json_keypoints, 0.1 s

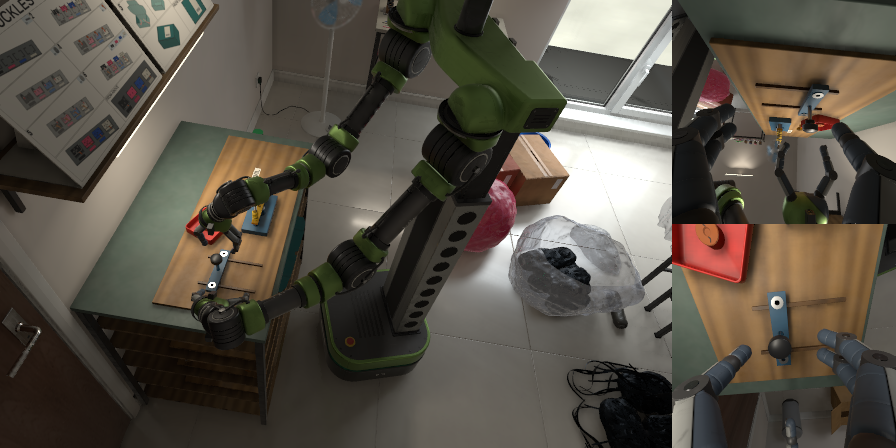R 654 112 1018, -1 -1 -100, -95 30 1, 72, tips 0 -45 146, 12 44 146, -12 44 146. L 645 282 1004, -22 -68 -70, 95 -30 0, 107, tips 0 63 145, 12 -61 146, -12 -61 147. Base. Camera 558 919 2082, -19 -62 -76, -98 17 11
{"right": {"points": [655.6, 112.5, 1138.3, 698.4, 97.9, 1017.9, 610.2, 125.6, 1018.7], "thumb": [0.0, -45.3, 145.6], "index": [11.5, 44.4, 146.3], "middle": [-11.5, 44.2, 146.3]}, "left": {"points": [671.1, 364.5, 1087.8, 705.7, 263.3, 1004.2, 584.7, 301.6, 1004.1], "thumb": [0.0, 62.9, 145.0], "index": [11.5, -61.3, 146.4], "middle": [-11.5, -60.9, 146.6]}, "base": [0.0, 0.0, 0.000]}

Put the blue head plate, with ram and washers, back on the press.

{"right": {"points": [665.6, 128.8, 1121.6, 709.4, 115.0, 1001.4, 620.9, 142.7, 1001.8], "thumb": [0.0, -45.2, 145.4], "index": [11.5, 44.8, 146.3], "middle": [-11.5, 44.5, 146.4]}, "left": {"points": [670.9, 364.0, 1088.1, 705.5, 262.9, 1004.4, 584.5, 301.2, 1004.4], "thumb": [0.0, 63.6, 144.8], "index": [11.5, -61.0, 146.4], "middle": [-11.5, -60.8, 146.7]}, "base": [-0.1, -0.1, 0.000]}
